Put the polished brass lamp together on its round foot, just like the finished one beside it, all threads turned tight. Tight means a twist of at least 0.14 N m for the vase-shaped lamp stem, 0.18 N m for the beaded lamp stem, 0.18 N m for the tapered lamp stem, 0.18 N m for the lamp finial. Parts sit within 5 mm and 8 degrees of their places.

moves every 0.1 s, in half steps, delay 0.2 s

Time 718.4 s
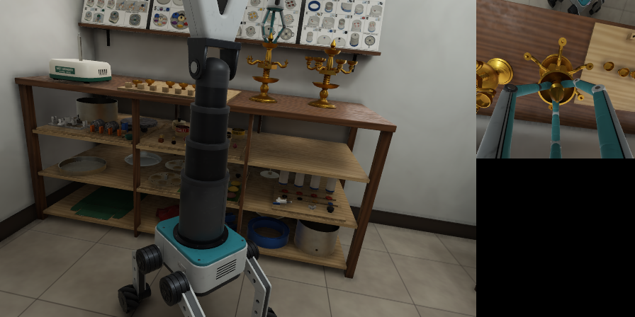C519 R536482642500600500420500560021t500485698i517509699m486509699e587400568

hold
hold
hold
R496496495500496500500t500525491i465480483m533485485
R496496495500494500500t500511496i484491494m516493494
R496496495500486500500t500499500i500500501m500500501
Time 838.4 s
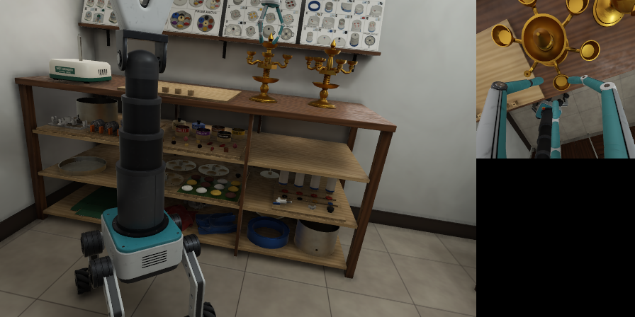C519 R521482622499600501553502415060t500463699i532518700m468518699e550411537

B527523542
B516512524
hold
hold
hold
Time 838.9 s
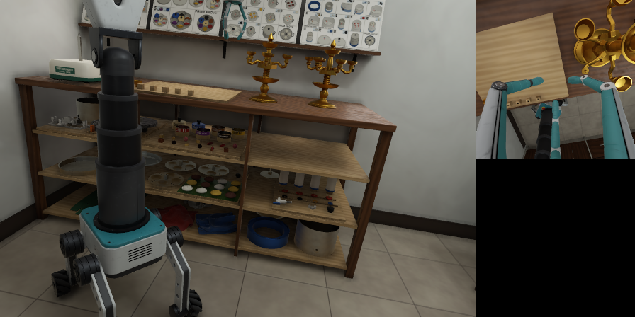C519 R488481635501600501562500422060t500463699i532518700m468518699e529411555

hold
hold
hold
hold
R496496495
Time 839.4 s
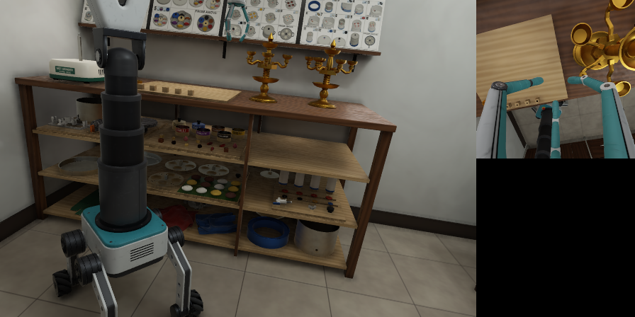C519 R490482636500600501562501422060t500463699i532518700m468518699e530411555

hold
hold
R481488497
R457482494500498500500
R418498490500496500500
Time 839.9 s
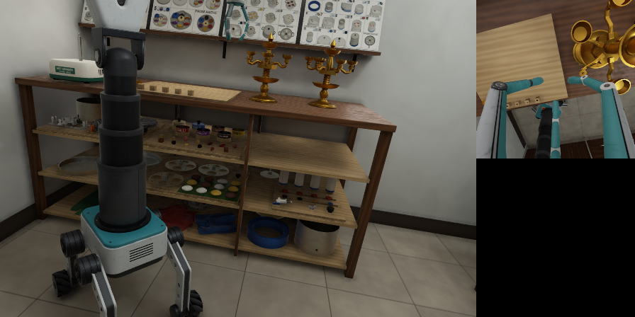C519 R489481636500600501562501422060t500463699i532518700m468518699e529411555

R389526488500494500500
R370548488500490500500
R364558486500488500500e475534584
R362558485500488500500
R362558485500488500500
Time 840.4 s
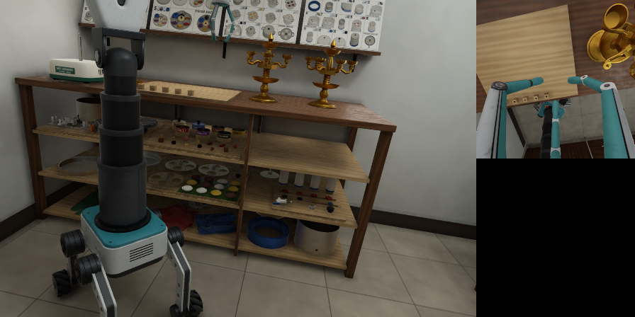C519 R463488634500600501567500426060t500463699i532518700m468518699e526413567

R362558485500486500500
R360560484499484502500
R360558484499484502500
R362558485499484502500
R362558485500484500500
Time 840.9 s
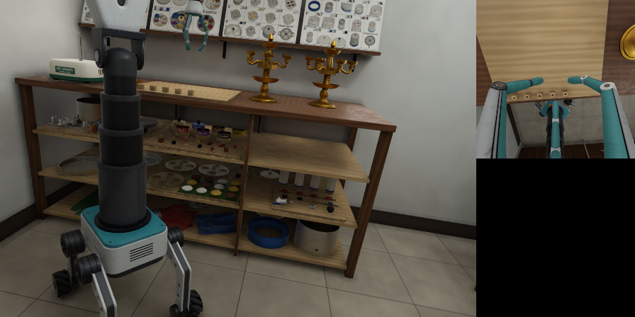C519 R436500632500600500574500433060t500463699i532518700m468518699e515426591

R363558483500486500500
R363558483500486500500
R363558483502486501500
R363558483502486501500e386574560
R365558485502488501500
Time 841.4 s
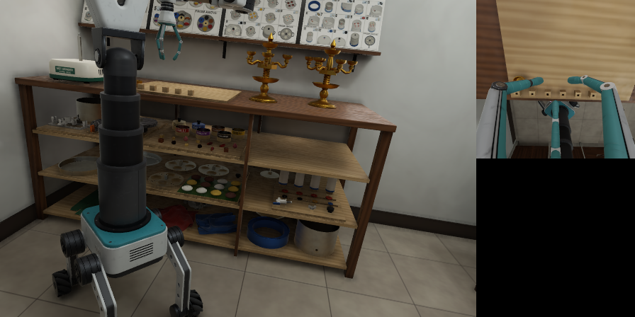C519 R406514630501600500581499441060t500463699i532518700m468518699e492446612

R374558486500490500500
R390560486
R425558487502496501500
R460554491
R489534495
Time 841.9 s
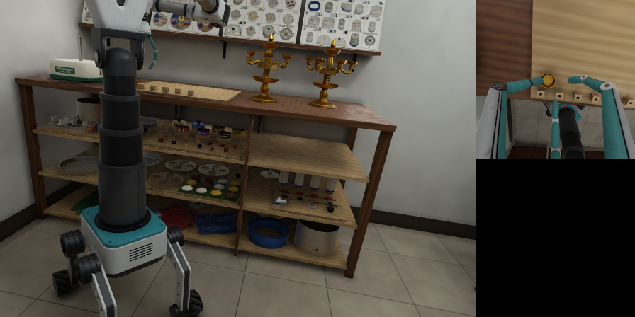C519 R379529628501600499585499447060t500463699i532518700m468518699e467460621

R499516497
hold
hold
hold
hold
hold
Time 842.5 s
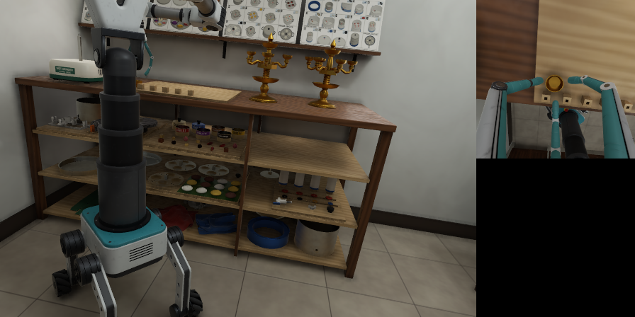C519 R378532628500600500585500447060t500463699i532518700m468518699e466462621

hold
R500496496
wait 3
R498518496500480500500
R497538493500464500500
R497550493500466500500
R497546493
R498530496
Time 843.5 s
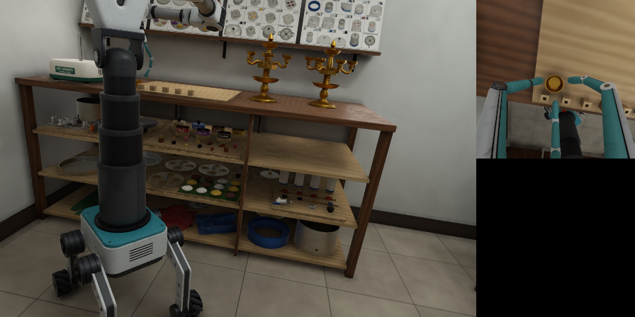C519 R378536627500600500591500459060t500463699i532518700m468518699e466463620

R499518497
hold
hold
hold
hold
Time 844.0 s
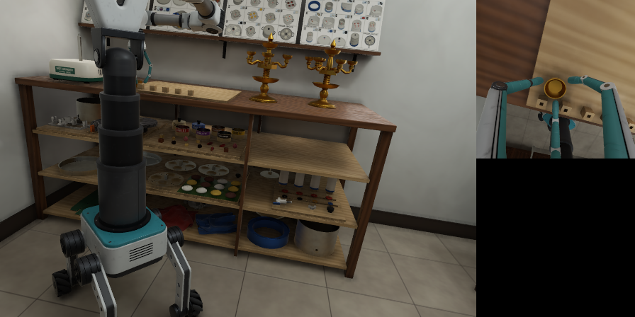C519 R378542627500600500593500463060t500463699i532518700m468518699e466465620

Rt500505500i495498500m504498500
hold
Ri495498500m504498500
Rt500505500i495497500m504498500
Ri495497500m504497500
Rt500500501i495497500m504497500
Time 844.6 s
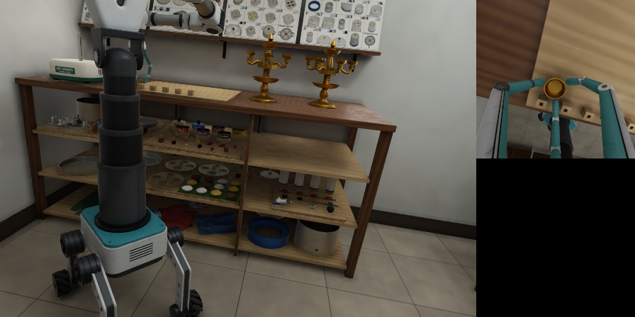C519 R378542627500600500593500463050t500469699i526515700m473516700e466465620

Rt500498500i500499500m504497500
Rt500501500i498499500m501500500
Rt500507498i493496498m506497498
Rt500511497i487493496m511494496
Rt500513497i485491495m515492495
Rt500511498
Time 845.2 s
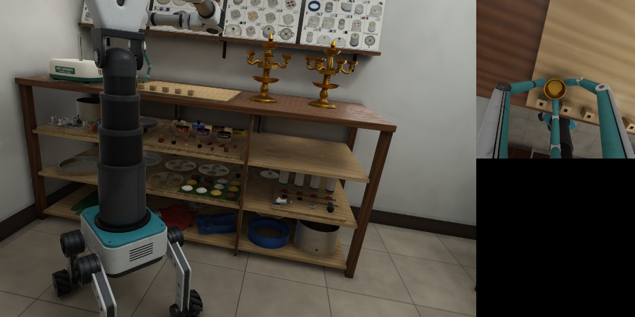C519 R378542627500600500593500463042t500472699i523513699m476514699e466465620

R499494497m514491496
R499490497
R499482497
R499474497
R499466497
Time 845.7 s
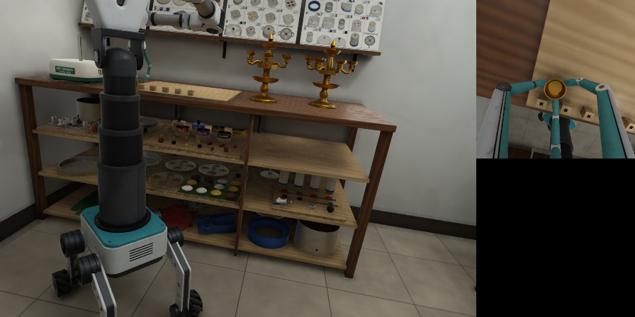C519 R378541627500600500593500463041t500472699i523513699m477514699e466465620

R499458497
R499454497
R501454498
R501464498
R499478497
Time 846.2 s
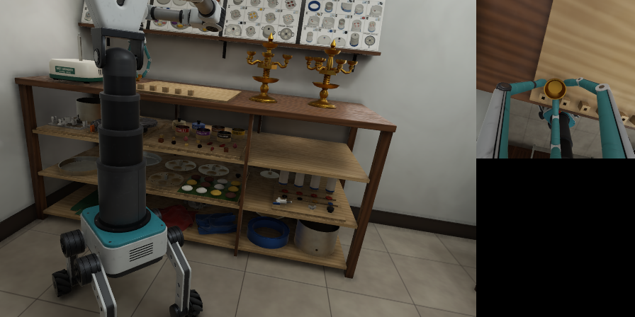C519 R378533627500600500593500463041t500472699i523513699m477514699e466462621

R499490497
hold
Ri485493496
hold
B497498500
B488493501
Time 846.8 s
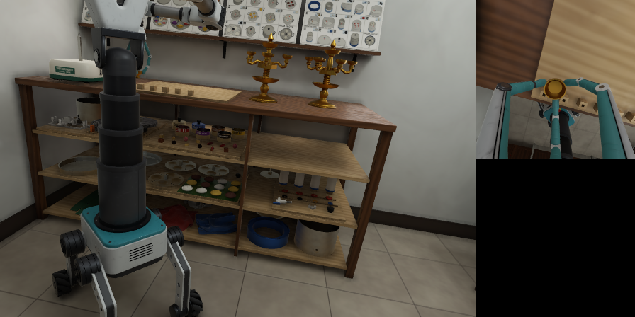C519 R378531627500600500593500463041t500472699i522514699m476513699e466461621

B480487502
B479486502
B487491501
hold
Ri487491496m514492496
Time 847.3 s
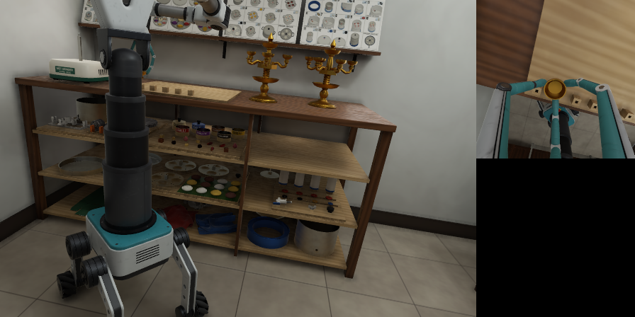C519 R386531625500600500593500463041t500472699i522514699m476513699e475461619

hold
hold
hold
hold
R512472500
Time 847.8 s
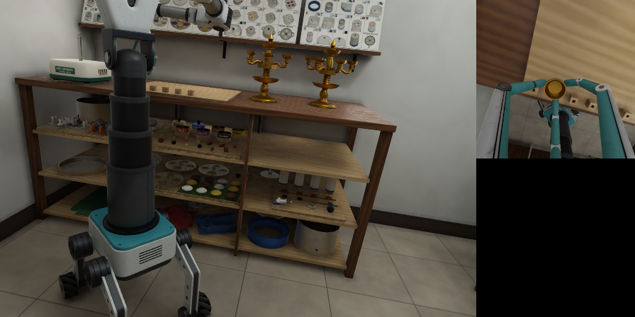C519 R385531624500600500593500463041t500472699i522513699m476514699e474461619

R529446500
R564432503500498500500
R600436503500494500500
R629442507500494500500
R638444508500492500500
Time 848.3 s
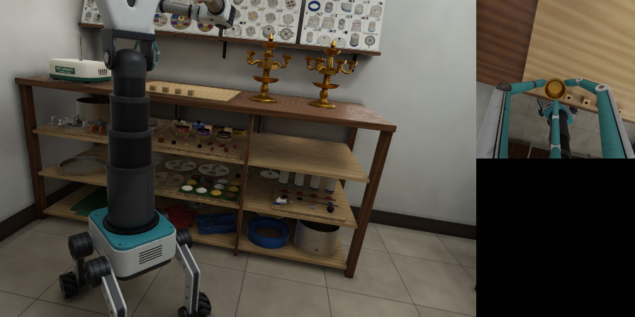C519 R392523625500600500593500464041t500472699i522513699m476514699e483455617

R640448507498492499500
R639448509498492499500
R639448509498490499500
R639446509500490500500t500511497i486493496
R639444509500490500500
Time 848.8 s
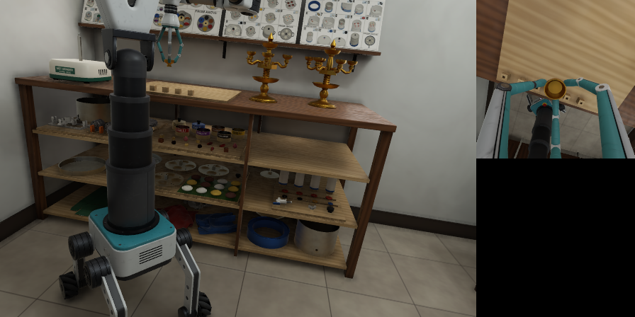C519 R423512627500600500595500469041t500472699i522513699m477514699e511437602

R640446507500490500500e587414387
R639446509498490499500e575424387
R639448509498490499500e562436388
R639448509498490499500e550442392
R639448509501490498500e544454395
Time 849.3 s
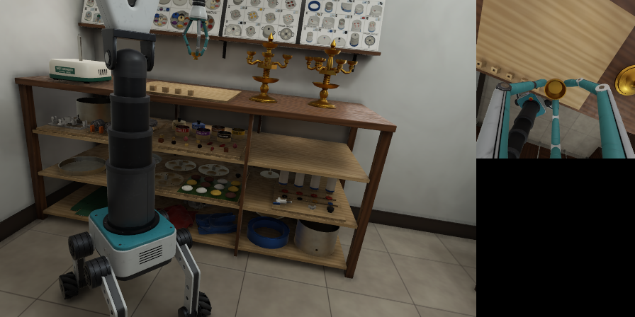C519 R457500629500600500598500478041t500472699i522514699m476514699e529418578

R639446509501490498500
R642446508501490498500
R640448507498492499500
R639450509498492499500
R629460509
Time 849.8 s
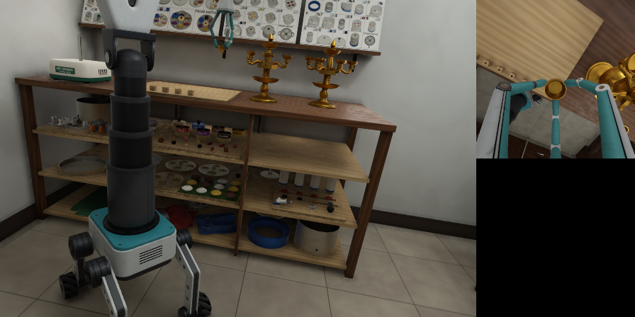C519 R485490631500600500599500485041t500472699i522514699m476514699e537410556

R616476508501494498500e510504462
R579506503
R542526501
R510532499
R500520500
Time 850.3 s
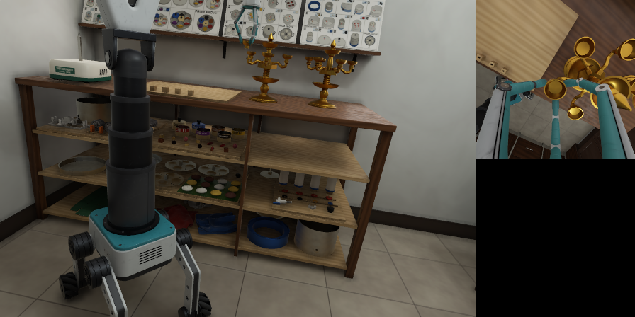C519 R511486632500600500599500489041t500472699i522514699m476514699e539410547

hold
hold
hold
hold
hold
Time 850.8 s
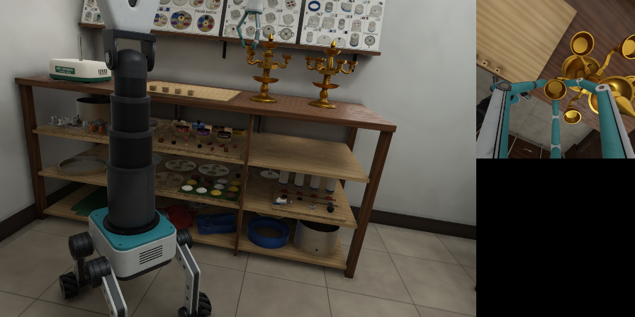C519 R511489632500600500599499489041t500472699i522514699m476514699e539410547

R496498500t499510498i487491496m514492496
R493498500
hold
Rt499510498m515492496
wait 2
R497500498
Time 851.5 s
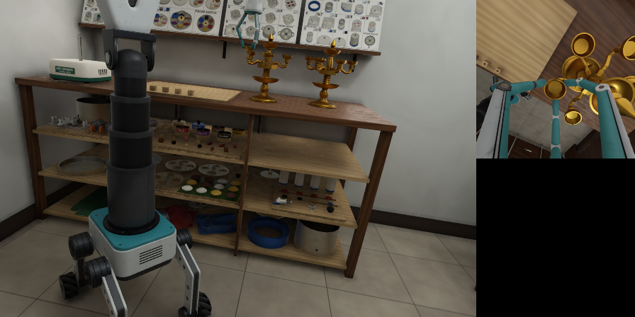C519 R510489633501600500599499489041t500472699i522513699m477514699e539410547

R497504498500500496500
R497508498
R497508498500500496500
R497508498
R498508499
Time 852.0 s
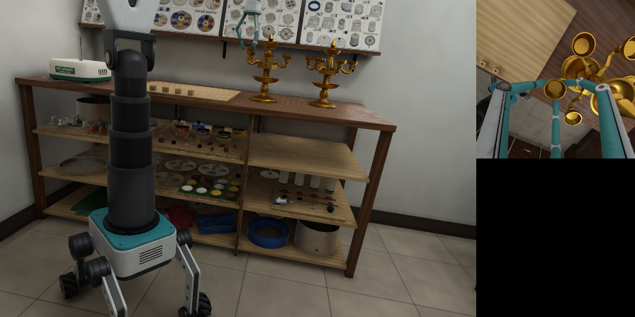C519 R510491633502600500599498489041t500472699i522513699m477514699e539410548

R498510499
R498510499
R498510499i486493496m515491496
R498508499
R498508499
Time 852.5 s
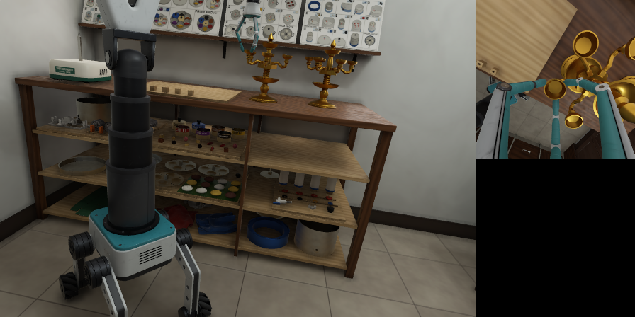C519 R510494633503600500599497489041t500472699i522513699m477514699e539410549

hold
R498500496
Rt499510497i487493496m514492496
hold
hold
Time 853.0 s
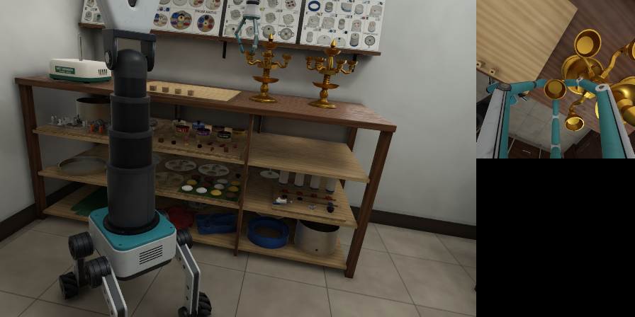C519 R510495633503600500599497489041t500472699i522514699m477514699e539410549

hold
hold
hold
R498498499
hold
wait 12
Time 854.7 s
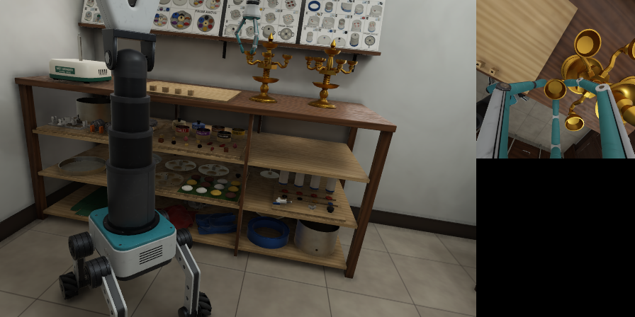C519 R510495633503600500599497489041t500472699i522514699m477514699e539410549

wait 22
Rt499509498m515491495
Rt499507499i491495497m510494497
Rt500502499i497498499m503498499
Rt500499500i501500500m499500500
Rt500499500i501501500m499501500
Rt500498500i502501500m499501500
Rt500498500i502501500m498501500
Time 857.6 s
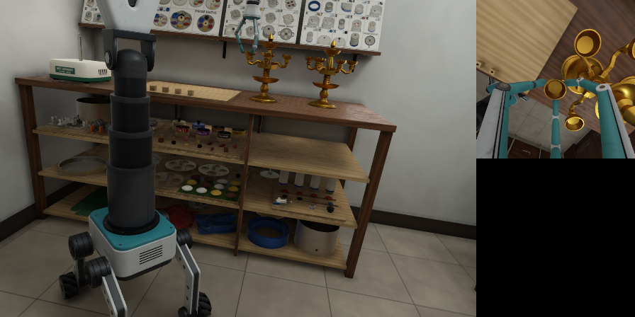C519 R510495633503600500599497489045t500470699i524514699m475515699e539410549

Rt500494500i507504500m494503500
Rt500494500i507504500m494503500
Ri506503500
Rt500499501m498501500
R498496499t500500501
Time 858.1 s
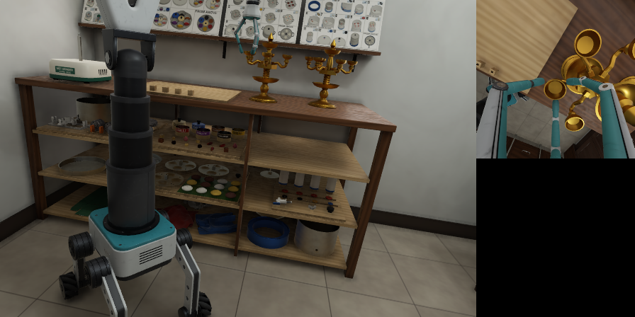C519 R510495633503600500599497489059t500464699i531519699m469518699e539410549

R497490498
R497482498
R497472498
R494464491
R479462463e504498479
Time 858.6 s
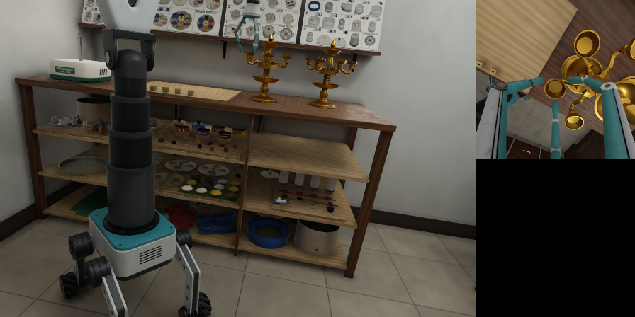C519 R510493632503600500599497489060t500463700i532519699m469518699e539410548

R461464427
R442464394501500503500
R434462377500500504500
R432462373e507500414
R438466382498500503500e511528427
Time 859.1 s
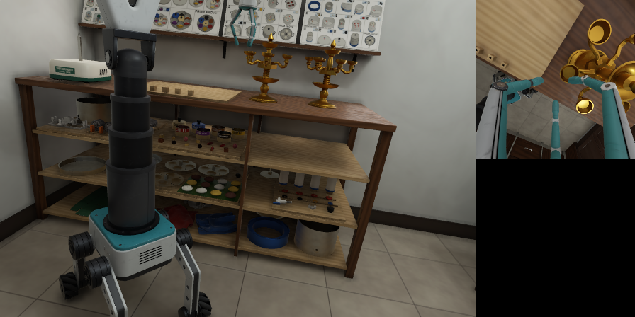C519 R500484615502600501599498489060t500463700i532519699m469518699e539407536

R447472404498500503500e513540447
R462480430e513546468
R477488462
R489494484
hold
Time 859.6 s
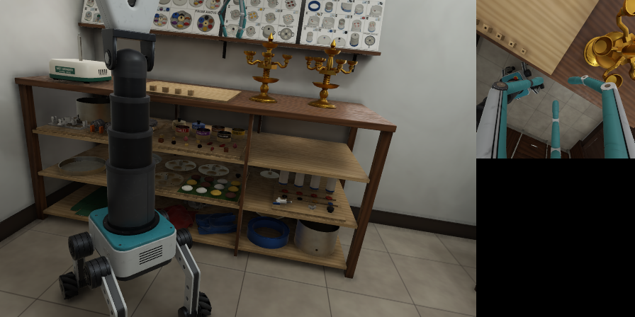C519 R491480598501600501599500489060t500463700i532519699m469518699e541413524

R497498501499500502500
hold
hold
hold
hold
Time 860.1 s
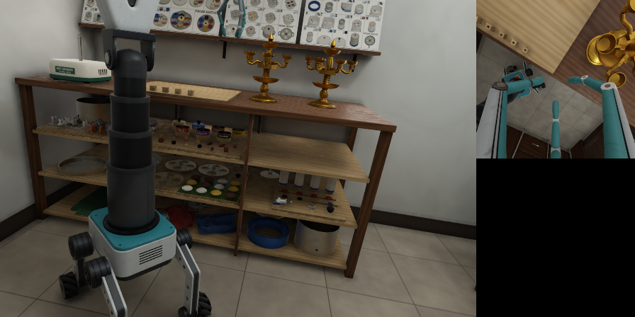C519 R491480598500600500599500489060t500463700i532519699m469518699e541413524

hold
hold
hold
hold
hold
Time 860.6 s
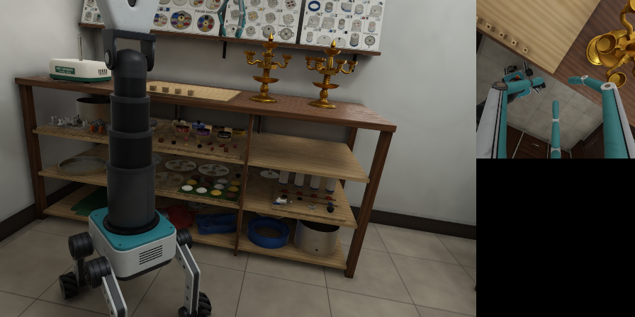C519 R491480598500600500599500489060t500463700i532519699m469518699e541413524

hold
hold
hold
hold
hold
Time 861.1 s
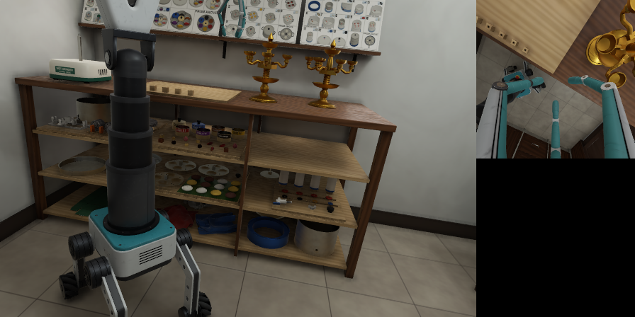C519 R491480598500600500599500489060t500463700i532519699m469518699e541413524

done
